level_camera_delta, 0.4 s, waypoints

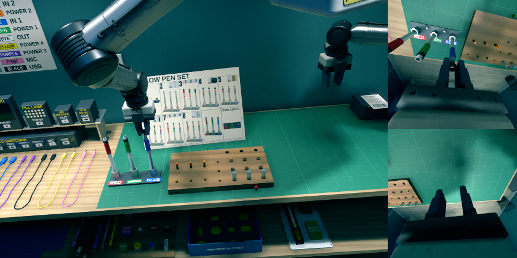R 448 521 1004, 0 100 0, 100 0 9, 32. L -222 559 844, 0 100 0, 100 0 0, 15. Base. Camera 770, -5 56 83, 100 9 0

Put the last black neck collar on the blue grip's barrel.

R500500500 L500502499500500500495 B500500500
